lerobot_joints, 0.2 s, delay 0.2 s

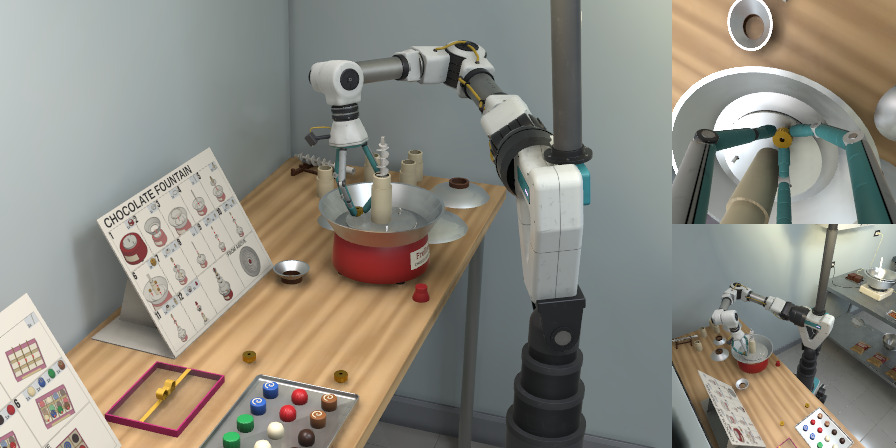R joints -30 101 43 113 -68 93 -35, 385 -326 127, -12 17 -98, -43 -90 -10, 20, tips 0 -17 199, 14 7 198, -14 8 199. Torso joints 273. Base. Camera 481 1831 1078, -2 -91 -42, -100 2 0
{"j1.pos": -30.2, "j2.pos": 101.3, "j3.pos": 42.5, "j4.pos": 112.7, "j5.pos": -67.7, "j6.pos": 93.0, "j7.pos": -34.6, "grip.pos": 11, "thumb_x.pos": 0.0, "thumb_y.pos": -17.4, "thumb_z.pos": 198.6, "index_x.pos": 13.8, "index_y.pos": 6.9, "index_z.pos": 198.4, "middle_x.pos": -14.2, "middle_y.pos": 8.4, "middle_z.pos": 198.9, "t1.pos": 272.6, "forward.pos": 0.0, "left.pos": 0.0, "turn_left.pos": 0.0}

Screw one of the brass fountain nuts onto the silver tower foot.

{"j1.pos": -35.0, "j2.pos": 109.9, "j3.pos": 44.8, "j4.pos": 111.4, "j5.pos": -67.8, "j6.pos": 95.3, "j7.pos": -76.8, "grip.pos": 13, "thumb_x.pos": 0.0, "thumb_y.pos": -19.4, "thumb_z.pos": 198.6, "index_x.pos": 14.5, "index_y.pos": 6.8, "index_z.pos": 198.3, "middle_x.pos": -15.2, "middle_y.pos": 9.4, "middle_z.pos": 198.9, "t1.pos": 272.0, "forward.pos": -0.1, "left.pos": 0.0, "turn_left.pos": 0.0}
